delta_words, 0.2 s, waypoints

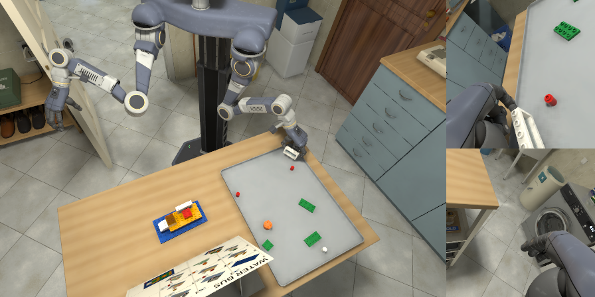R -594 804 700, 0 100 0, -36 0 -93, 96, tips 15 -12 123, 21 106 124, 4 106 125, -13 107 122, -28 104 102. L 343 931 648, 0 100 0, -80 0 60, 37, tips 15 -11 117, 15 -83 118, 7 -43 69, -10 -40 61, -21 -40 55. Base. Camera 1845, 3 82 58, 100 -4 0

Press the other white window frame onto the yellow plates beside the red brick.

R right 0 L left 25 up 13 near 19 cw 6 close 14t502472493i504529492m500500498r500500498l500501499 B500500500
